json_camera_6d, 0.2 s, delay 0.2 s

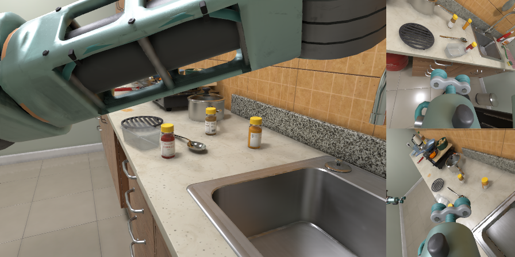R 55 -248 592, -13 32 94, 96 29 3, 40. L -458 -174 929, 80 60 7, 10 -2 -99, 40. Camera 334, 0 -95 -30
{"right": {"position": [0.055, -0.248, 0.592], "rotation": [0.263, -0.901, 0.344, 0.956, 0.291, 0.030], "gripper": 0.040}, "left": {"position": [-0.458, -0.174, 0.929], "rotation": [0.594, -0.801, 0.073, 0.102, -0.015, -0.995], "gripper": 0.040}}

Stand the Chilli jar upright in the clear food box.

{"right": {"position": [0.010, -0.197, 0.653], "rotation": [0.231, -0.788, 0.571, 0.968, 0.243, -0.057], "gripper": 0.040}, "left": {"position": [-0.459, -0.174, 0.930], "rotation": [0.593, -0.802, 0.074, 0.101, -0.016, -0.995], "gripper": 0.040}}
